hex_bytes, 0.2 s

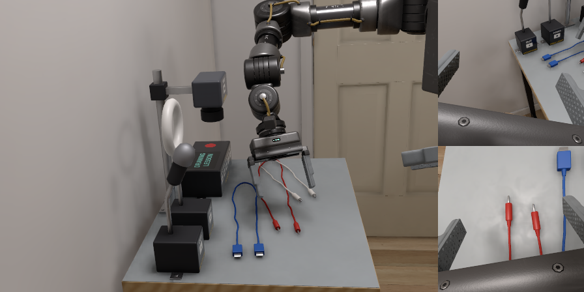R 117 481 1002, 15 80 -59, -98 5 -18, 110. L 275 297 683, -91 25 34, 41 42 81, 110. Camera 578, -2 35 94, 100 7 0

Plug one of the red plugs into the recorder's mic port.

76E8947C17AA776803000800800800800800800000
